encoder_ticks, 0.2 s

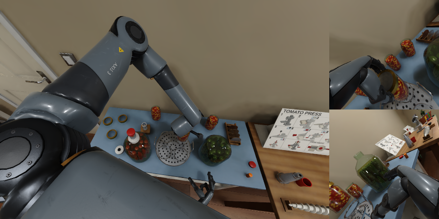R joints 11 31 -110 66 -66 -93 -129, 287 -108 77, 79 58 -22, 59 -81 0, 96, tips 17 -11 122, 29 102 125, 6 105 125, -13 40 66. L joints 97 33 -123 107 -139 57 -52, 469 65 210, 1 0 -100, -99 -11 0, 65, tips 17 -6 124, 27 -87 125, 6 -88 125, -14 -43 56. Torso joints 848. Base. Head 25 53. Camera 119 32 834, 54 25 -80, 42 -91 0
2177,2397,793,2804,1295,985,585,96,17,-11,122,29,102,125,6,105,125,-13,40,66,3156,2422,653,3270,472,2692,1458,65,17,-6,124,27,-87,125,6,-88,125,-14,-43,56,848,0,0,2048,2331,2651

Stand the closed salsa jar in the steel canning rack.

2176,2396,793,2803,1294,983,586,96,17,-12,122,29,104,124,6,104,125,-13,40,67,3131,2406,649,3240,457,2695,1468,51,21,-45,116,25,-67,123,6,-69,121,-13,-43,56,848,0,0,2048,2331,2651
